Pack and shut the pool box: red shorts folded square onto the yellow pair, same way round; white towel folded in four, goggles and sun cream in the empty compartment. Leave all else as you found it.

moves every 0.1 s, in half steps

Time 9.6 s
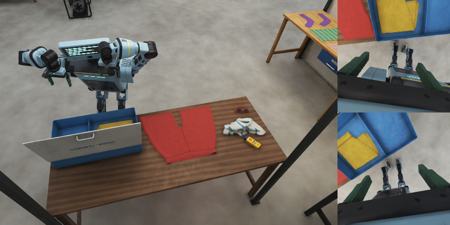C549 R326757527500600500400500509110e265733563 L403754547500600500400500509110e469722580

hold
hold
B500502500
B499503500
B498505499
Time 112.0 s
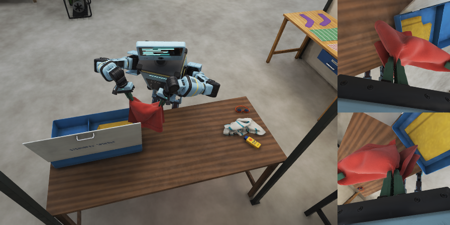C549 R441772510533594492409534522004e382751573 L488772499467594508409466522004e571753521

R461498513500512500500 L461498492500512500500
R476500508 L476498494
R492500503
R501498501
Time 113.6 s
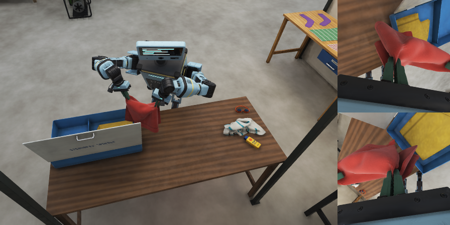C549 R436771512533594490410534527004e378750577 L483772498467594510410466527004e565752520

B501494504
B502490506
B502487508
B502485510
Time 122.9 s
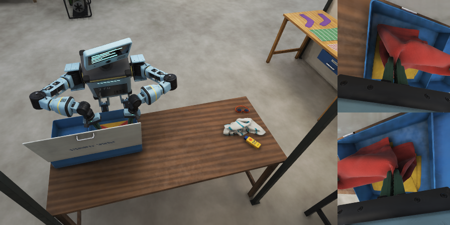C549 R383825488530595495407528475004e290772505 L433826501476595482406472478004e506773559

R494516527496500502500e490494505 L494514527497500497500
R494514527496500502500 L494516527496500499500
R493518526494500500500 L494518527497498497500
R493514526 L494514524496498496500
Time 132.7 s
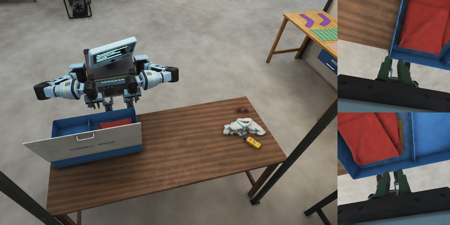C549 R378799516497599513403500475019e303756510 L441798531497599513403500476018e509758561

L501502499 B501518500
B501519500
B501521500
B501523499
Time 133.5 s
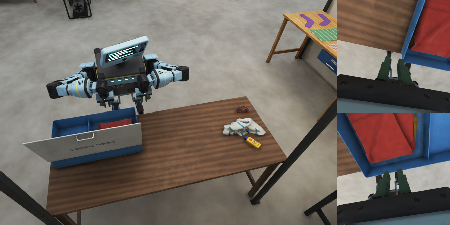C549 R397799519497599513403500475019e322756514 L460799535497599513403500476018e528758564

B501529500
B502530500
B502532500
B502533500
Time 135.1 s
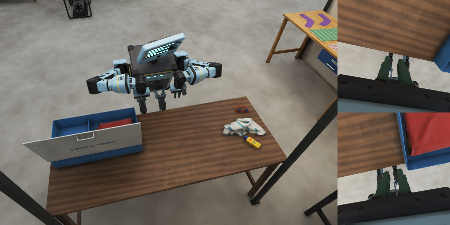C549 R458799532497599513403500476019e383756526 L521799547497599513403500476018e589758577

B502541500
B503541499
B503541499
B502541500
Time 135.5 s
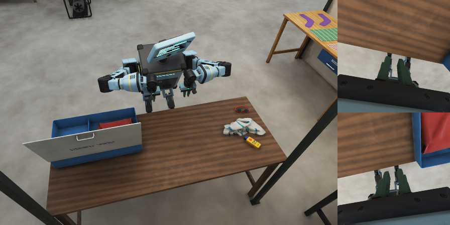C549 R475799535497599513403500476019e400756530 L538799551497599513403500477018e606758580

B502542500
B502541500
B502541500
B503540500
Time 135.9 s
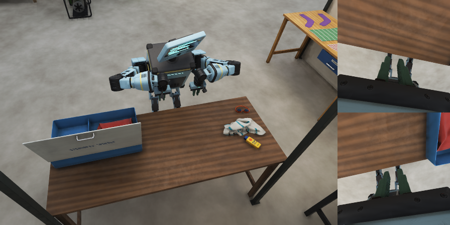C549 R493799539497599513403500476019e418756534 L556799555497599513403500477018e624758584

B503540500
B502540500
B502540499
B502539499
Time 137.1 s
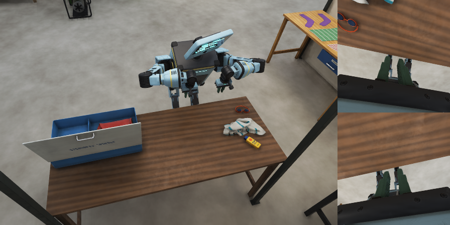C549 R540799549497599513403500476019e465756544 L603799564497599513403500477018e672758593

B502531499
B502530499
B502529500
B502527500
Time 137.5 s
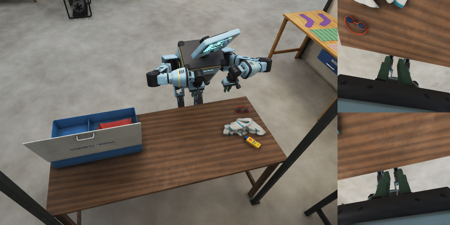C549 R553799551497599513403500476019e478756546 L616799567497599513403500477018e684758595

B501526500
B501524500
B501523500
B501522500
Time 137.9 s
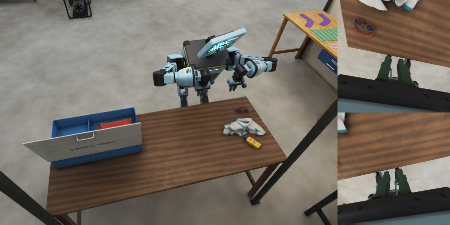C549 R563799554497599513403500476019e489756548 L626799569497599513403500477018e695758598

B501520500
B501519500
B501517500
B501515500
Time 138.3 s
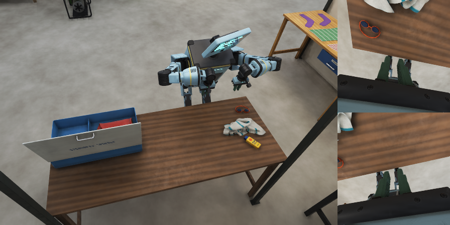C549 R572799555497599513403500476019e497756550 L635799570497599513403500477018e703758599

B501514500
B501513500
B501511500
B501509500
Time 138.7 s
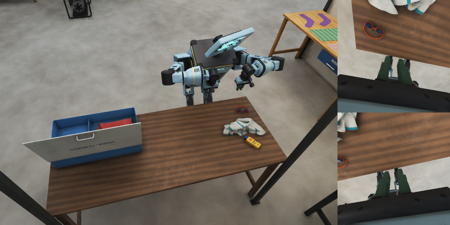C549 R577799556497599513403500476019e502756551 L640799571497599513403500477018e708758600

B500507500
B500505500
B500504500
hold
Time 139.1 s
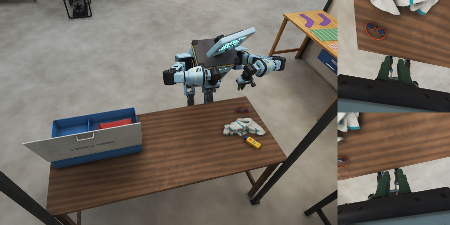C549 R579799557497599513403500476019e505756551 L642799572497599513403500477018e711758601

hold
hold
B500502500
B500503500
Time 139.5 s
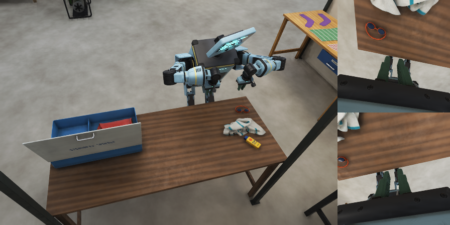C549 R579799557497599513403500476019e505756552 L642799572497599513403500477018e711758601

B500504500
B501505500
B501505500
B500506500
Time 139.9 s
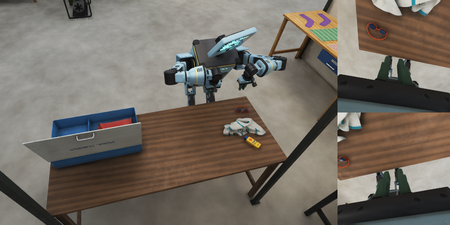C549 R582799557497599513403500476019e507756552 L645799572497599513403500477018e713758601

B500507500
B500508500
B501508500
B501509500
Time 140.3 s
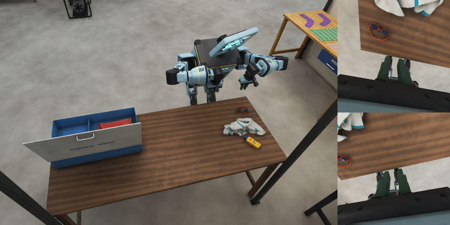C549 R585799558497599513403500476019e510756553 L648799573497599513403500477018e716758602

B501509499
B500510499
B500510500
B501510500
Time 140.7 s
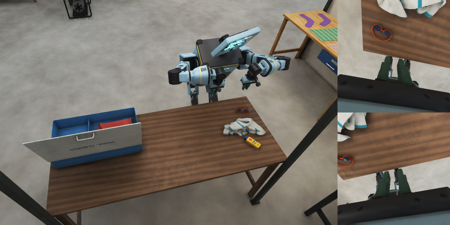C549 R589799559497599513403500476019e514756554 L652799574497599513403500477018e720758602

B501511500
B501511500
B500511500
B500511500
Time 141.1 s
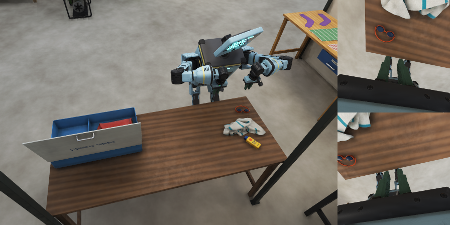C549 R594799559497599513403500476019e519756554 L657799575497599513403500477018e725758603

B501510500
B501510500
B501510500
B500510500
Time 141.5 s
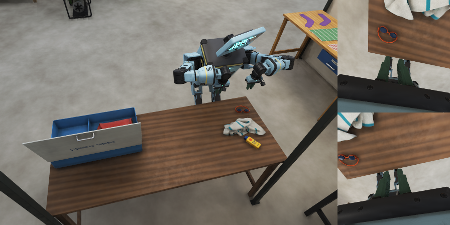C549 R598799560497599513403500476019e523756555 L661799575497599513403500477018e729758604

B500509500
B500509500
B501508500
B501508500
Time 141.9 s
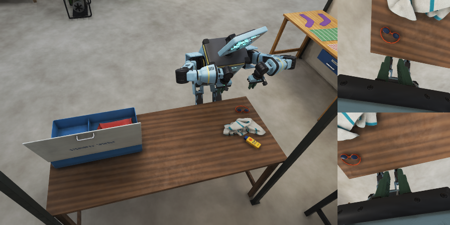C549 R602799561497599513403500476019e527756556 L665799576497599513403500477018e733758605

B501507500
B500506500
B500505500
B500504500
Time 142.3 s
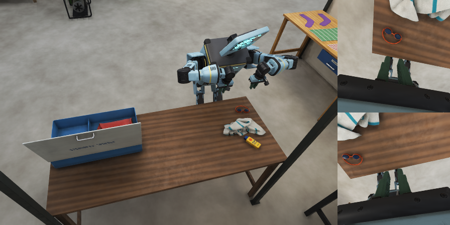C549 R604799562497599513403500476019e530756557 L667799577497599513403500477018e736758605

B500504500
hold
B500502500
hold
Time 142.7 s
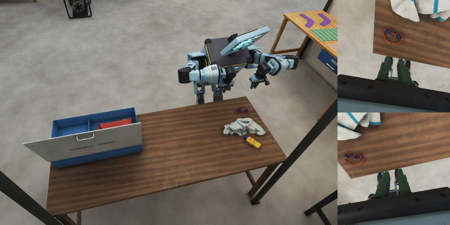C549 R606799562497599513403500476019e531756557 L669799577497599513403500477018e737758606

hold
hold
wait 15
R507504498499512499503 L514510485499500499504
R517506496498526496506 L527518471496500499507
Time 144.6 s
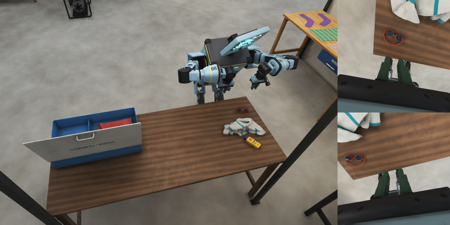C549 R607799562498599513402500482025e531756557 L670800575498599513403500477025e738758606

R521510495498530496500 L533522465496500499500
R524510495498530496503 L530524465496500499504
R524512495498530496500 L527524465494498500500
R522514493498530496503 L527524465493498499504
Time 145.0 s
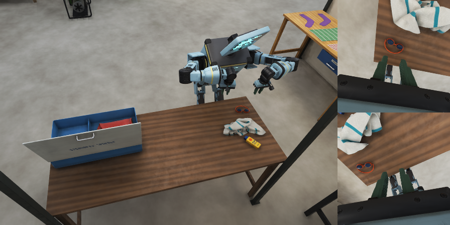C549 R612802561504599511400503505031e532756556 L677805567497600509403500476033e740762606

R525516493498530496500e508494500 L530524465494500497500
R525518493497530497503 L528526466496500499503
R527518492497530497500 L526526466496500499500e504508501
R528518493498530496504 L524526465494500497504
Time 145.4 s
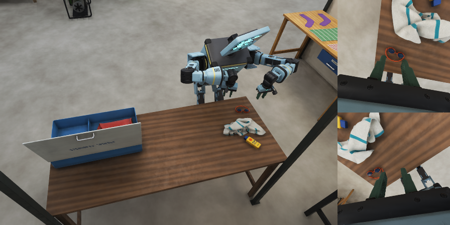C549 R617805559508599508404506527038e535755556 L683810560499600505403500476040e741766606

R527520492498528496500 L521526465494500497500
R527522492498528496503 L521528465496500499504
R529520492497530494500 L520528464494500500500
R531522490498530496500 L518528465493498499500
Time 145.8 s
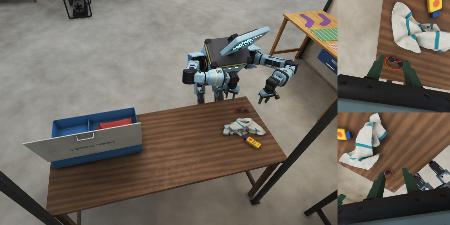C549 R624810557513599504413509548041e538756555 L687816552499600502403500476044e741769606

R532524492501528496500 L517528467
R534524493507528495500 L514530467499500499503
R532526492507530495500e522504493 L514530467
R534530493507530495500e522506493 L514532467
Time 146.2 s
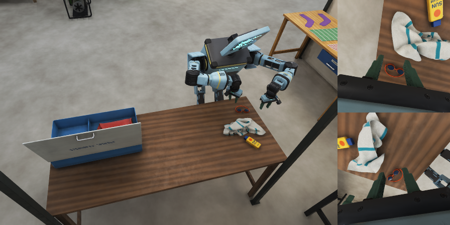C549 R631816555517598505426509566041e544757553 L690823544500600501403500476047e740772603

R537532493508528494500e524510492 L516532468
R538534491508528494503e528516490 L516534468
R541534488508528494500 L514532467
R539540490507528495500 L513534468500500500503
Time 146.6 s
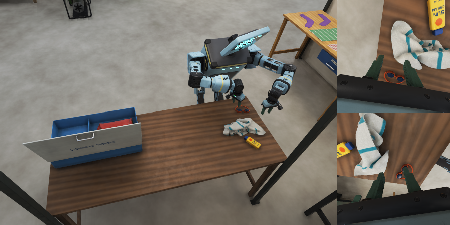C549 R639823553522597507442507581044e550760551 L693830538500600501403500476047e738776601

R541540488507530495500 L511534467
R542542490508528494500 L513536468499500499503
R543544488508528494500 L512538470
R545544487507528495500 L510536468
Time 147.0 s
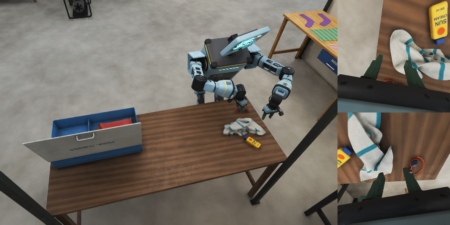C549 R648833551527596508461503592044e557766549 L696838530500600500403500476051e735780597

R546544488507528495500 L510536468
R543544488507528495500 L510534471
R527526492506518497500 L505522483
R510508498
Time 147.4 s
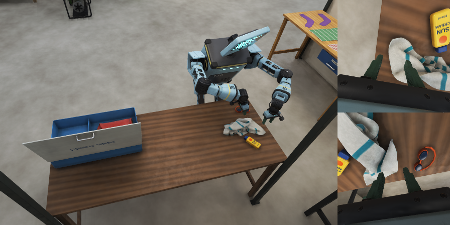C549 R656840549530595508476499597044e564771548 L697844525500600500403500476051e732784594

hold
hold
R504516504497500500503e507496501 L500514500500500503500e501502501
R509532508494500500504 L500528503499500504503e507508507
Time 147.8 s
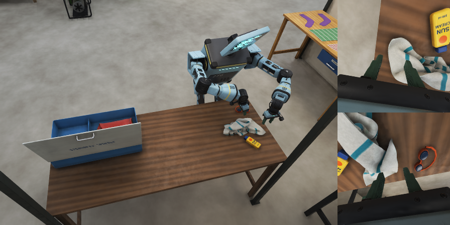C549 R656842550530595506476501597048e564771548 L697845526499600500403499476052e732784594

R510538509493500502500 L500536506497500506500
R509538508493500502500 L502534507499500507500
R507538507494500500500 L500534506500500506500
R504536504494502500503 L497532503499500504500
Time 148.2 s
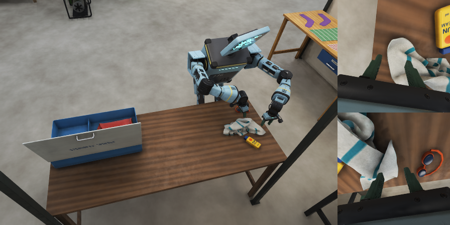C549 R658850551529596502476505597051e569773548 L697853527495600499403495476054e734788596

R503538503 L499534501499500504500
R501538501497500500500 L500534500
R500540500499500501500 L501536501
R500538500 L500534500
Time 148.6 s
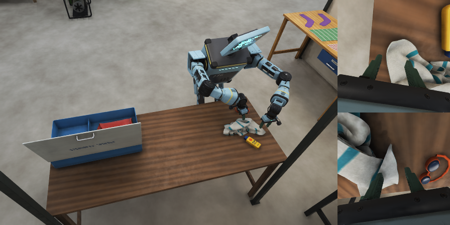C549 R659859551528596500477507597051e571777547 L697860527493600499403493476054e734792596

R500538500 L500532500
R500538500 L499532501
R500540500 L499534501
R500536500e510514501 L500532500
